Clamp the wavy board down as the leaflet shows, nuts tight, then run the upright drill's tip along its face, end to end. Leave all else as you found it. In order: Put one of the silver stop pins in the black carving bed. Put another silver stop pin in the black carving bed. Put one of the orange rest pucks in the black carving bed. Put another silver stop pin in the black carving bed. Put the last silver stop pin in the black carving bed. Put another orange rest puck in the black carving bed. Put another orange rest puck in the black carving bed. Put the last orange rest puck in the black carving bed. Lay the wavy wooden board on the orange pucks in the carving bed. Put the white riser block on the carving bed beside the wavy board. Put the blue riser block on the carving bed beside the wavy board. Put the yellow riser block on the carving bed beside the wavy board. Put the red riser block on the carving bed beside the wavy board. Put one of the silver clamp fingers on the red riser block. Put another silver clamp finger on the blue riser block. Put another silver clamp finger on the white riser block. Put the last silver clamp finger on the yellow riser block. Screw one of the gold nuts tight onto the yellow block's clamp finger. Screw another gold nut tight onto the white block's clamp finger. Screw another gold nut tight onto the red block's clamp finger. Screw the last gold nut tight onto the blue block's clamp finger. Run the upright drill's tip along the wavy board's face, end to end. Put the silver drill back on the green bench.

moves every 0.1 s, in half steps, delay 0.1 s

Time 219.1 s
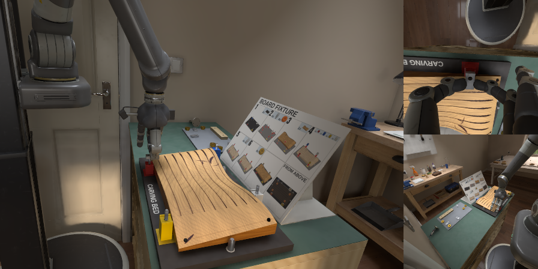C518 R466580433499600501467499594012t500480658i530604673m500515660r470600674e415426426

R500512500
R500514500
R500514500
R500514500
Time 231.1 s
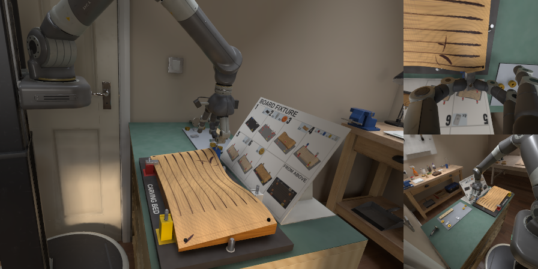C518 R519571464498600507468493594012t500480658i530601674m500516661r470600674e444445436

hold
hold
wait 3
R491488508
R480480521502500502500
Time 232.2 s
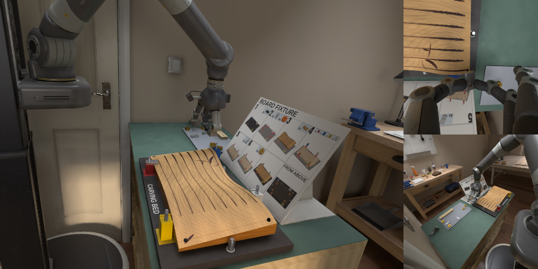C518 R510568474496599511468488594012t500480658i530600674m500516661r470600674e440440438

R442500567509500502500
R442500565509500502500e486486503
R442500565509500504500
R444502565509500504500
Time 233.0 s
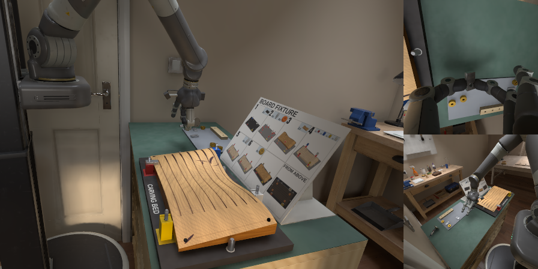C518 R487573501493597522468477592012t500480658i530601674m500516661r470600674e437435442

R498584502
R500576498
R500558498
R500542500
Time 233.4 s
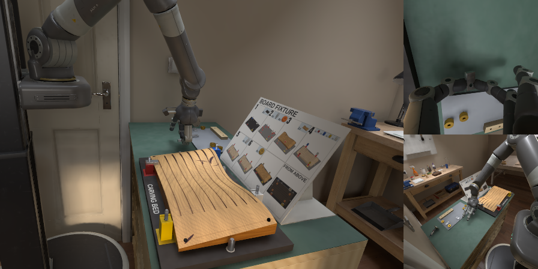C518 R486589502491597523469475592012t500480658i530601674m500516661r470600674e447445443

R500526500
R500516500t500502499m500492495
R500512500
R500510500
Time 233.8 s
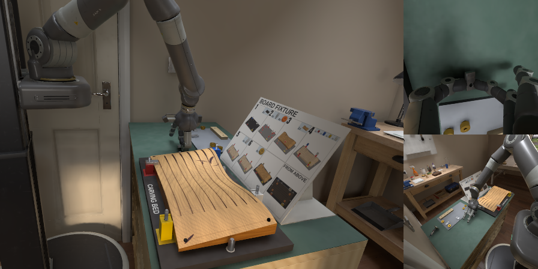C518 R486596502492597523469476592012t500480658i530601674m500516661r470600674e450449444

R500506500
hold
hold
Rt500502500m500495497
Rt500501500m500498499
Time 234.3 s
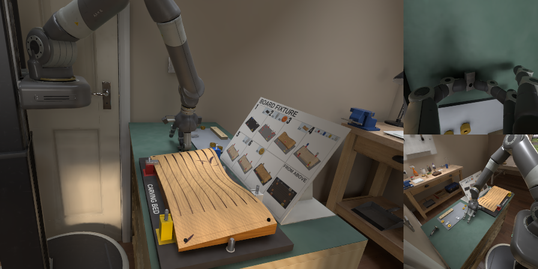C518 R486597502492597523469476592012t500480658i530601674m500515660r470600674e451450445

Rt500499500m500501500
Rt500498500m500502500
Rt500496500m500504500
Rt500495500m500505500
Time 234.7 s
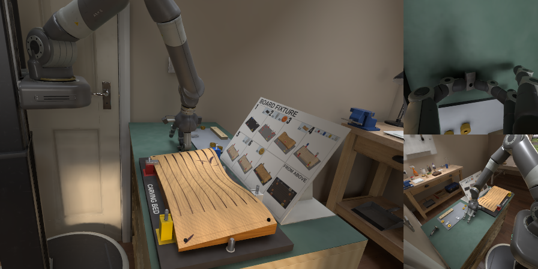C518 R486597502492597523469476592014t500479658i530601674m500517660r470600674e451450445

Rt500494500i500512493m500507500r500512493
Rt500497500i500516490r500516490
Ri500518487r500516490
Rr500513491
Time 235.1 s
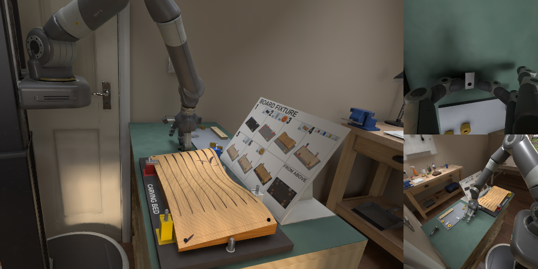C518 R486597502492597523469476592026t500474658i530610669m500523660r470609669e451450445

R500498500i500509493r500510492
R500488500i500506495
R500478500498500498500
R498468502482500493500r500505496e481460547
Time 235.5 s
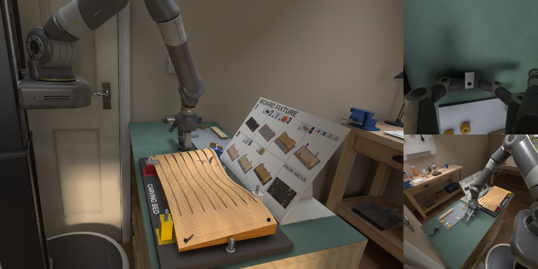C518 R486596502492597523469476592027t500473658i530623658m500524660r470621660e450449444

R497464505467500490500i500501499r500503497e478448582
R497476507474500491500r500504496e482464563
R500490502r500501499e493488526
Rr500501499e499498506
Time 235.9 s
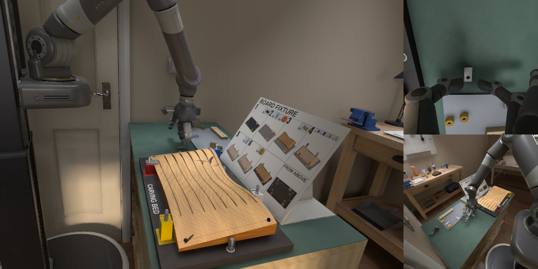C518 R486590503498600508468492594028t500473658i530624657m500524660r470624658e446441456

hold
hold
hold
hold
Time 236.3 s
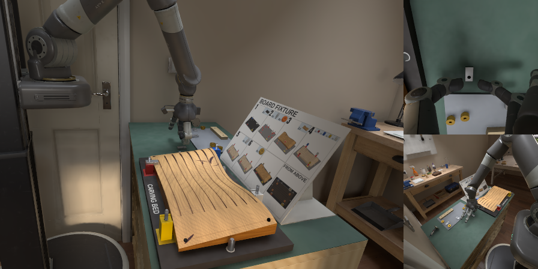C518 R486590502498600507468493594028t500473658i530624657m500524660r470624657e446441456

R498500498m500499499
R496500501500498500500t500502499i500497502m500496498r500497502
Rt500501500i500501500m500499500r500501500
Rt500502499i500499501m500497499r500499501
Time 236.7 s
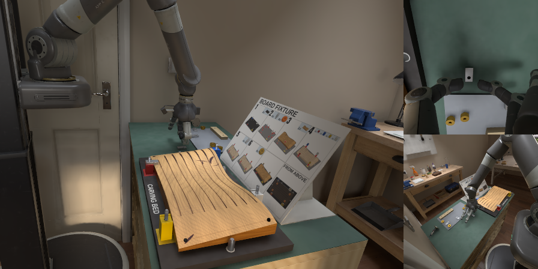C518 R486590502498600507468493594027t500473658i530624657m500524660r470624657e446441456

Rt500501500i500502499m500501501r500502499
hold
hold
hold
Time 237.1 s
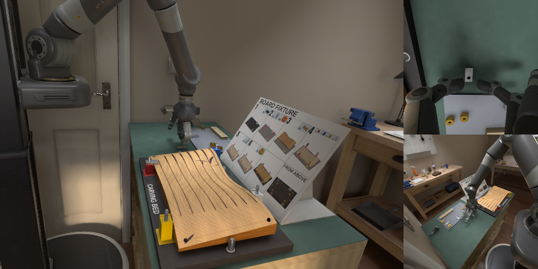C518 R486590502498600507467493594024t500475658i530625657m500523660r470625657e446441456

hold
R500520498
R501538496
R502538498
R502526498t500504500m500496500
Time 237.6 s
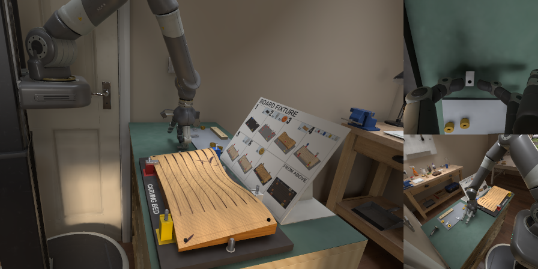C518 R486595501498600507467493594024t500475658i530625657m500523660r470625657e449443457

R500514498t500505500m500495500
R500504500m500495500
Rt500504500m500495500
Rt500503500m500495500
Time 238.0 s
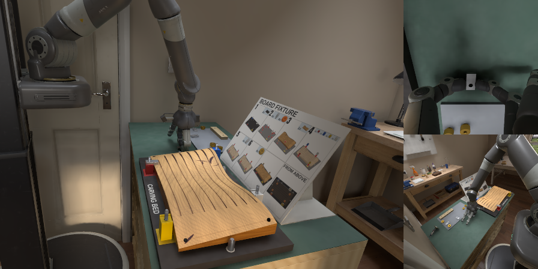C518 R486598501498600507467493594016t500479658i530625657m500518660r470625657e450446458

Rt500503500m500498500
Rt500500499m500498499
Rt500501498i500496503m500495497r500496503
R500500500i500492507r500492507
R500494500t500503499m500494498r500492506
R500484500t500503499i500492506m500495498r500492506
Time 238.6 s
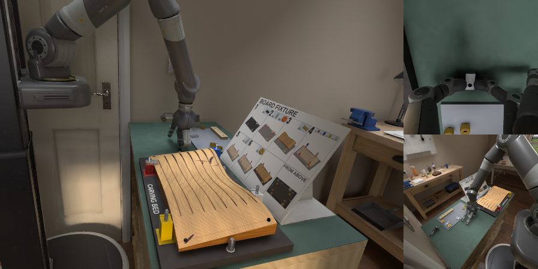C518 R486598501498600507467493594013t500480658i530620661m500516660r470620661e450445458

R500466500i500493505r500492506
R500446500i500495504r500492505
R500418500i500493505r500492505
R502394500
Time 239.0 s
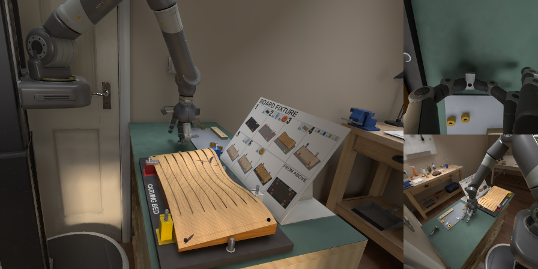C518 R486590501498600506467493594012t500480658i530613667m500516660r470611668e446441456

R517392484i500498501r500493504
R538408466i500500499
R565448441i500499500r500495503
R584484423i500496502
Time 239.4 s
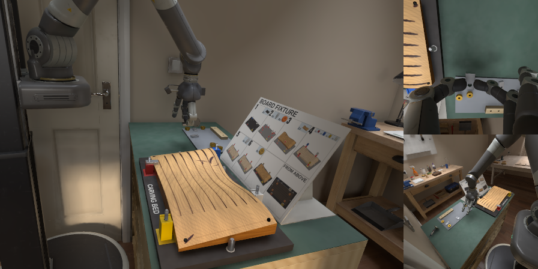C518 R491567496499600506467494594012t500480658i530608670m500516660r470602673e434430451

R594500413i500494504r500498501
R594502411
R592502413
R589504418
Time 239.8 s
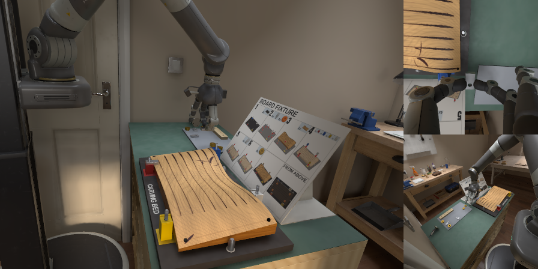C518 R511566477497600507467493594012t500480658i530603673m500516660r470600674e439437442

R570516434i500500499
R546526458e527540480
R521518481
R505506495t500504498i500498501
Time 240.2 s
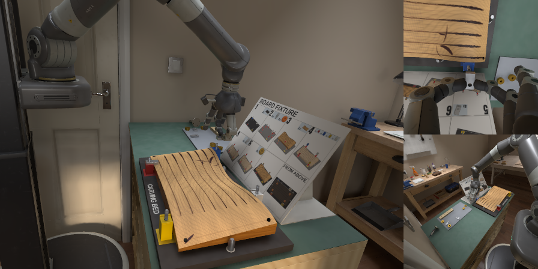C518 R525570465497600507467492594012t500480658i530602673m500515660r470600674e446447437

hold
hold
hold
hold
R500498500
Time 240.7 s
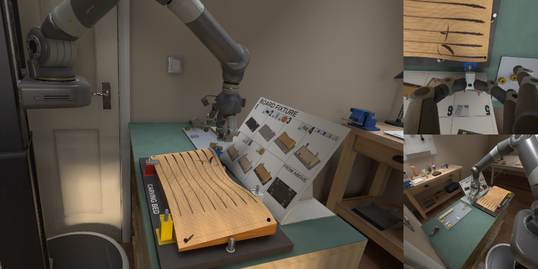C518 R525570465498600507467493594012t500480658i530600674m500516660r470600674e447448436

hold
hold
hold
R481502496498500498500
R465506491495500497500
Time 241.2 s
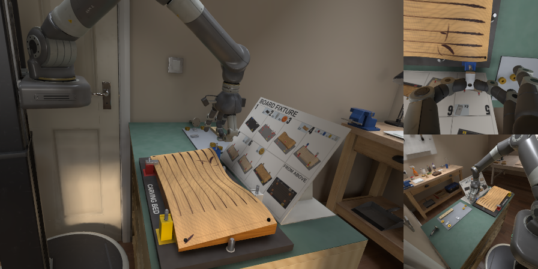C518 R525570465498600507467493594012t500480658i530599674m500516660r470600674e447448436

R463508491495500497500
R474512493496500499500
R491512498
R502510502
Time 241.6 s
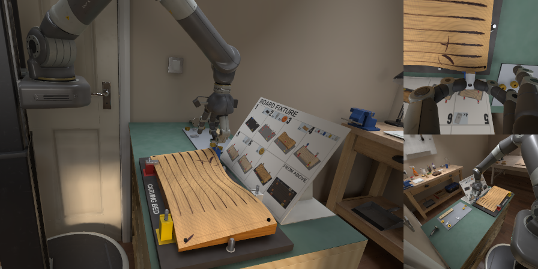C518 R519572463500600503467497594012t500480658i530599674m500516660r470600674e443444437

R502508502
R500510500
R500514500
R500514500
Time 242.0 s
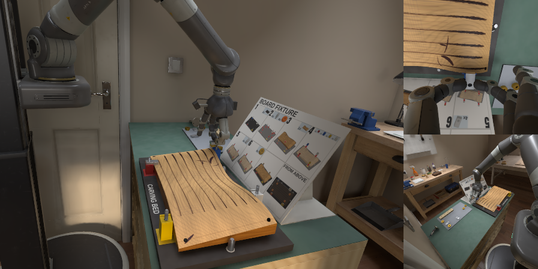C518 R519574463500600503467497594012t500480658i530599674m500516660r470600674e444445437

R500512500
R500514500
R500514500
R498512500
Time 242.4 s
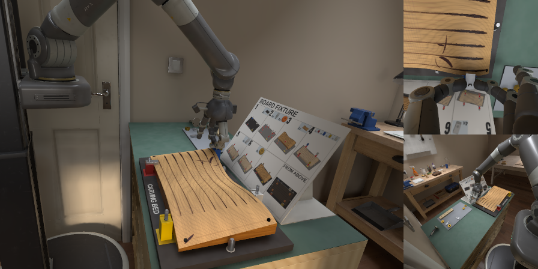C518 R519577463500600503467497594012t500480658i530599674m500516660r470600674e446446437

R498506500
R500502500
hold
hold
hold
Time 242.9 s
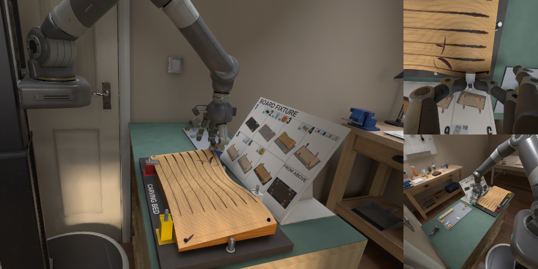C518 R519579463500600503467497594012t500480658i530599674m500516660r470600674e446447437

Rt500502499m500497499
Rt500500499m500499500
Rt500498500m500502500
Rt500497500m500503500
R500498500t500496500i500502499m500505500r500502499
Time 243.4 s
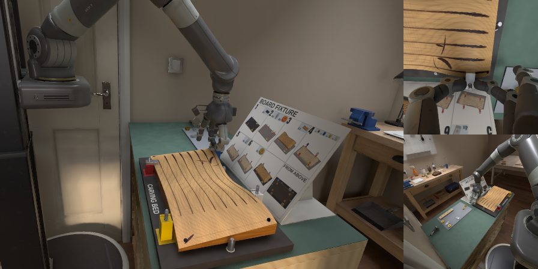C518 R519579463500600503467497594014t500479658i530599674m500516660r470600674e446447437

Ri500513492r500513492
Rt500499500i500516490m500503500r500516490
Ri500516489r500516489
Ri500512491r500513490
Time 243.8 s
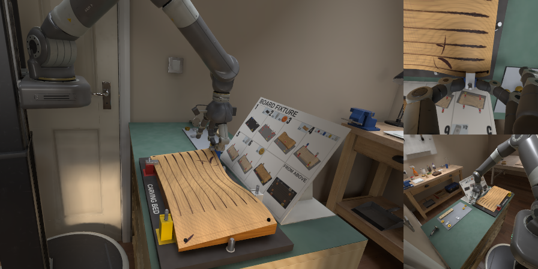C518 R519579463500600503467497594021t500476658i530612667m500521660r470612667e446447437

Ri500509493r500510493
Ri500506495
Ri500504497r500503497
R500486500t500498500m500502500r500502499
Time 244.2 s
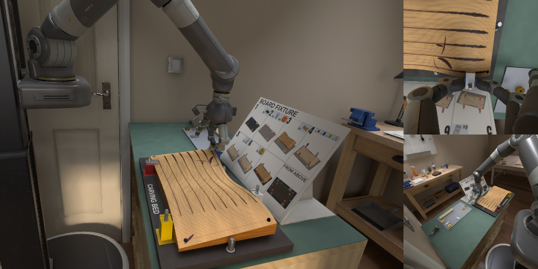C518 R519579463500600503467497594021t500477658i530622658m500521660r470623658e446447437

R500458500i500502499
R498446509500510500500m500501500
R492456522500526500500
R490474539500540500500
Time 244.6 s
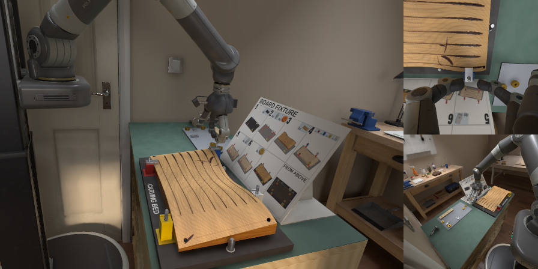C518 R518570464500600503473497596024t500475658i530625657m500523660r470625657e443443438

R490490549500552500500
R487498556500558502500
R487500556502560500500
R487500556502560500500
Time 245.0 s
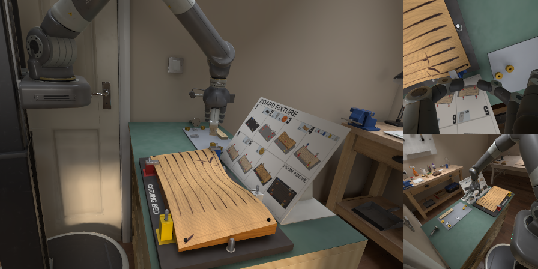C518 R516568475501600503513497599025t500475658i530625657m500523660r470625657e442438446

R485500554500560500500
R485500556500560500500e496490542
R485500556502560500500
R487498556502560500500
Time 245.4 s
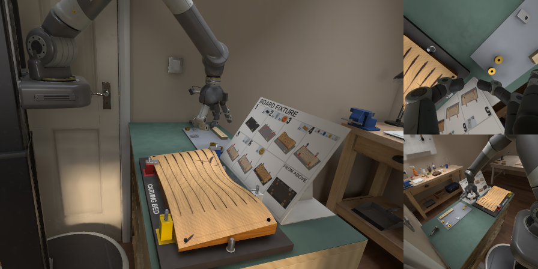C518 R513568486503600503551497586025t500475658i530625657m500523660r470625657e441435456

R487498556502560500500
R487500556500558500500
R487500556500558500500
R485500556502560498500
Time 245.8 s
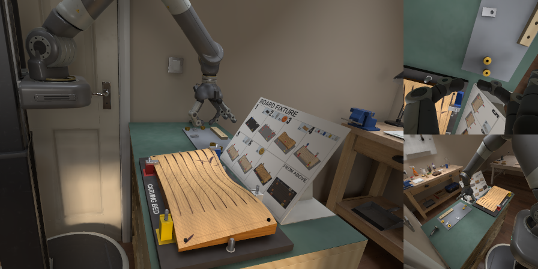C518 R510568500504600502587496549025t500475658i530625657m500523660r470625657e440434466

R485500556502560498500
R485500556500560500500
R487498558500560500500
R487500556500560498500
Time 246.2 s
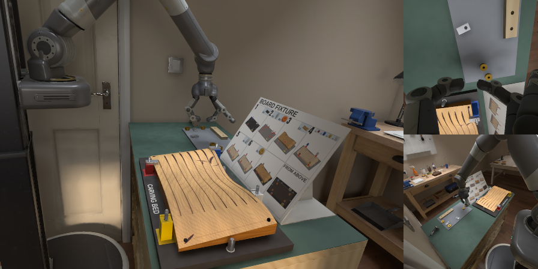C518 R507568510505600500599495510025t500475658i530625657m500523660r470625657e438433478

R487500556500560498500
R487500556500560498500
R487500556500560500500
R487500556500558500500
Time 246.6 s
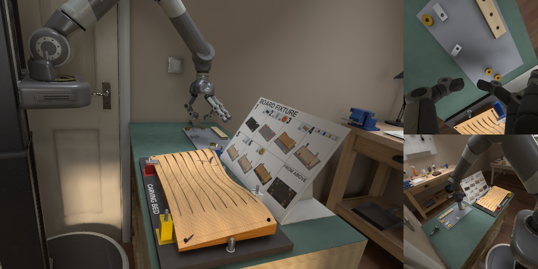C518 R504568523506600497593494464025t500475658i530625657m500523660r470625657e435433490

R489502553500558498500e491510545
R488510550500558498500e494514542
R491520543500554498500
R492540532500540500500
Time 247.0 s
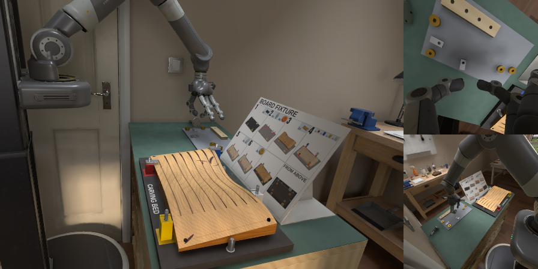C518 R501570536504600495564493423025t500475658i530625657m500523660r470625657e433436501

R495562524
R496574511
R499570504
R500548500500500498500
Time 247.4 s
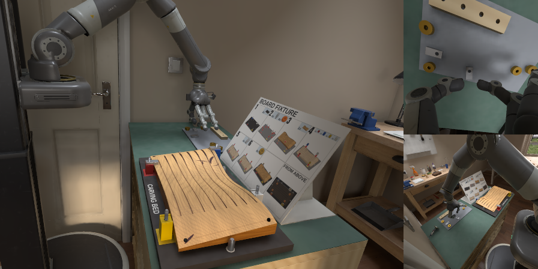C518 R500583540503600494553493416025t500475658i530625657m500523660r470625657e437443508

R500520500
R500502500
hold
hold
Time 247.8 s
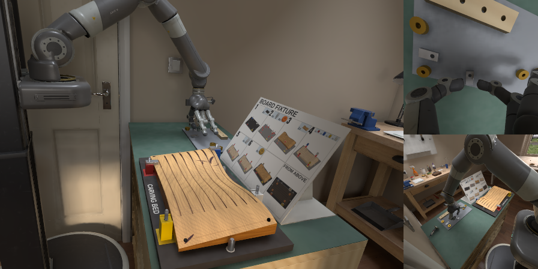C518 R500588540504600494553493416025t500475658i530625657m500523660r470625657e439447510

hold
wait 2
R500520500
R500538500
R500538500
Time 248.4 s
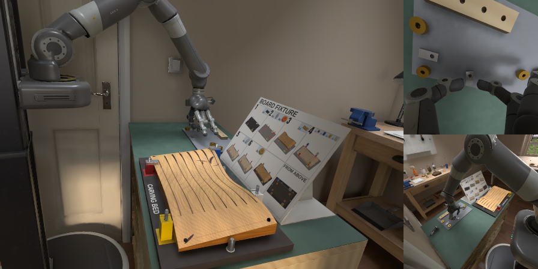C518 R500589540504600494553493416025t500475658i530625657m500523660r470625657e439448511

R500526498t500505500m500495500
R498514498t500506500
Rm500495500
Rt500504500m500495500
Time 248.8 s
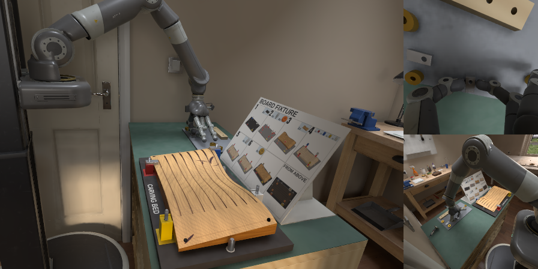C518 R500596540504600494553493416018t500478658i530625657m500520660r470625657e441452512

Rm500495500
Rt500499500m500498499
Rt500500498i500497503m500496497r500496503
Rt500501498i500493506m500495497r500493506
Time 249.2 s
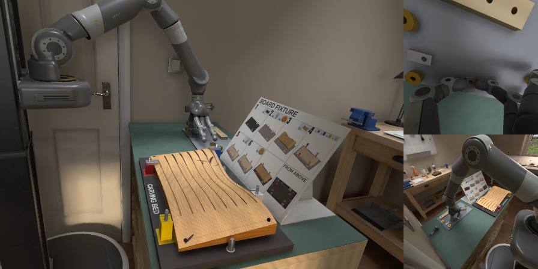C518 R500595540504600494553493416014t500480658i530625657m500517661r470625657e441452512

R500500500t500503499i500492507m500495498r500493506
R500494500t500503499i500492506r500492506
R500486500i500492506r500492506
R500468500r500492506
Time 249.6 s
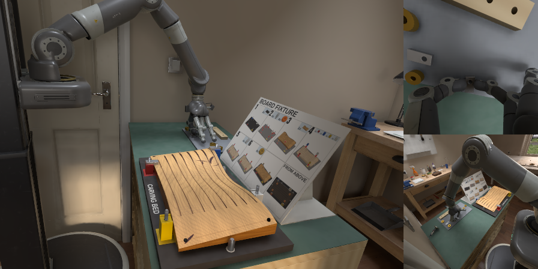C518 R500595540504600494553493416013t500480658i530617664m500516660r470617664e441451512

R500448500i500493505r500492505
R502420498
R504398489e468444464
R512402459500502500500t500504498i500498501r500495503
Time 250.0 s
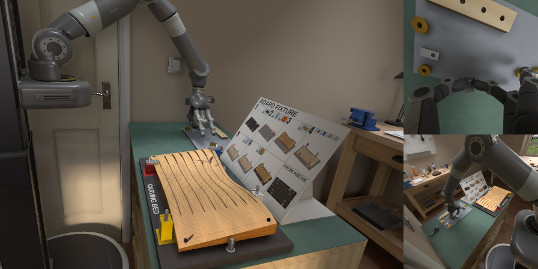C518 R500587540504600494553493416013t500480658i530610669m500516660r470608670e437444509

R521426424500504502500r500494503
R530460398500506502500
R533488385500508502500i500498501m500495498
R532500381500508502500
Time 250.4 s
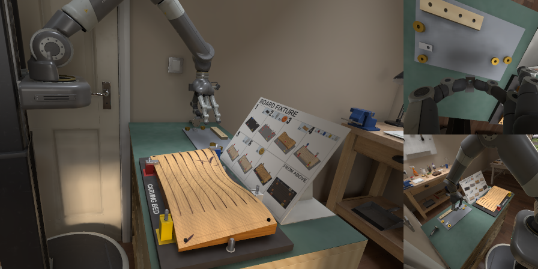C518 R504568525504600494551493414012t500480658i530607671m500516660r470601673e433434498

R532500379498506500500t500503499i500497502
R532500379498506500500
R532500381500506500500
R532500381500506500500
